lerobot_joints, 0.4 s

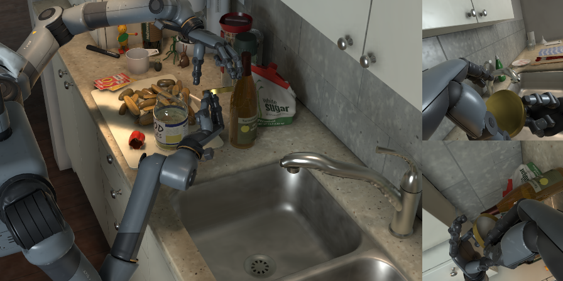R joints 15 10 -23 127 31 -29 146, 567 1 1183, 24 62 75, 81 30 -51, 0, tips 17 40 123, 24 52 125, 6 54 124, -14 43 56. L joints 90 70 -61 94 136 -48 -6, 603 42 1209, -9 -56 -82, -60 69 -40, 96, tips 17 13 122, 29 -106 123, 6 -107 125, -13 -40 67. Torso joints 600. Camera -5 -1255 2075, 33 73 -60, 91 -41 1
{"right_j1.pos": 14.8, "right_j2.pos": 9.5, "right_j3.pos": -22.8, "right_j4.pos": 127.4, "right_j5.pos": 30.7, "right_j6.pos": -28.5, "right_j7.pos": 146.2, "right_grip.pos": 0, "right_thumb_x.pos": 16.8, "right_thumb_y.pos": 39.6, "right_thumb_z.pos": 122.7, "right_index_x.pos": 23.9, "right_index_y.pos": 52.4, "right_index_z.pos": 125.4, "right_middle_x.pos": 5.6, "right_middle_y.pos": 53.8, "right_middle_z.pos": 124.4, "right_ring_x.pos": -13.5, "right_ring_y.pos": 42.6, "right_ring_z.pos": 56.2, "left_j1.pos": 90.4, "left_j2.pos": 70.2, "left_j3.pos": -60.9, "left_j4.pos": 94.1, "left_j5.pos": 136.1, "left_j6.pos": -48.1, "left_j7.pos": -5.9, "left_grip.pos": 100, "left_thumb_x.pos": 16.9, "left_thumb_y.pos": 13.1, "left_thumb_z.pos": 121.7, "left_index_x.pos": 29.1, "left_index_y.pos": -106.2, "left_index_z.pos": 123.3, "left_middle_x.pos": 5.6, "left_middle_y.pos": -107.2, "left_middle_z.pos": 124.6, "left_ring_x.pos": -13.1, "left_ring_y.pos": -40.3, "left_ring_z.pos": 66.6, "t1.pos": 599.5}

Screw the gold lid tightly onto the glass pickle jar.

{"right_j1.pos": 14.8, "right_j2.pos": 9.5, "right_j3.pos": -22.8, "right_j4.pos": 127.5, "right_j5.pos": 30.7, "right_j6.pos": -28.6, "right_j7.pos": 146.2, "right_grip.pos": 1, "right_thumb_x.pos": 19.9, "right_thumb_y.pos": 53.8, "right_thumb_z.pos": 117.6, "right_index_x.pos": 22.9, "right_index_y.pos": 41.7, "right_index_z.pos": 121.3, "right_middle_x.pos": 5.6, "right_middle_y.pos": 48.9, "right_middle_z.pos": 122.0, "right_ring_x.pos": -13.4, "right_ring_y.pos": 42.2, "right_ring_z.pos": 56.5, "left_j1.pos": 89.4, "left_j2.pos": 69.8, "left_j3.pos": -62.8, "left_j4.pos": 97.0, "left_j5.pos": 134.1, "left_j6.pos": -43.8, "left_j7.pos": -5.5, "left_grip.pos": 100, "left_thumb_x.pos": 17.1, "left_thumb_y.pos": 13.2, "left_thumb_z.pos": 121.6, "left_index_x.pos": 29.5, "left_index_y.pos": -106.3, "left_index_z.pos": 123.3, "left_middle_x.pos": 5.6, "left_middle_y.pos": -106.6, "left_middle_z.pos": 124.5, "left_ring_x.pos": -13.3, "left_ring_y.pos": -40.2, "left_ring_z.pos": 65.8, "t1.pos": 599.5}
